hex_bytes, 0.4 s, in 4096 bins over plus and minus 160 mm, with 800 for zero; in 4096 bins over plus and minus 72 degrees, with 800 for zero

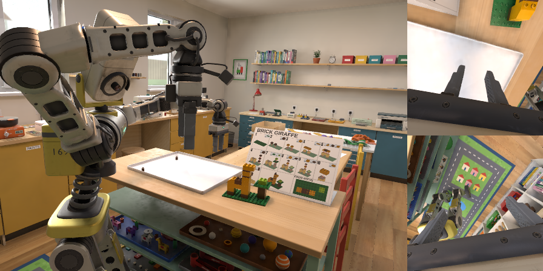R -35 131 587, 0 100 0, 18 0 -98, 110. L 82 338 1279, 0 100 -1, -57 -1 -82, 39. Base. Camera 514, 1 21 98, 100 -4 0

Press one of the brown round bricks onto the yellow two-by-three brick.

8008008008008008000003BC65792B8047FD87AAA9800800800
